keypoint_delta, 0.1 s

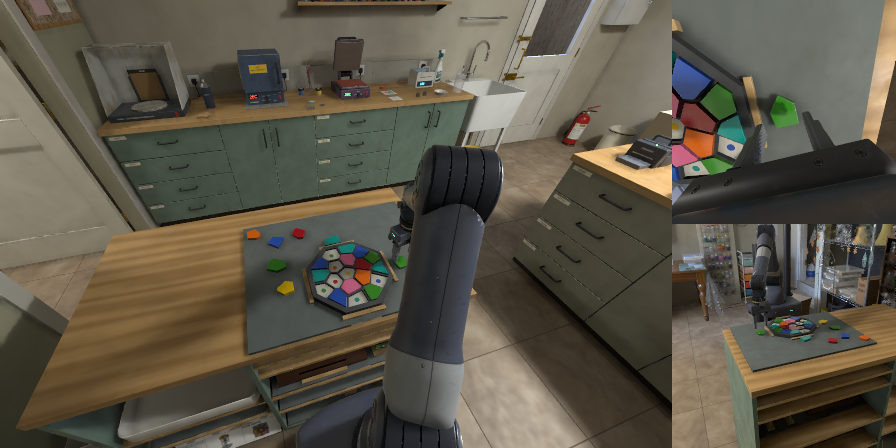R 216 620 553, 0 100 -1, 90 1 44, 53. Base. Camera 1532, 0 66 75, 100 0 0

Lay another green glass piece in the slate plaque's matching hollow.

R501503501500499501500499501 B500500500
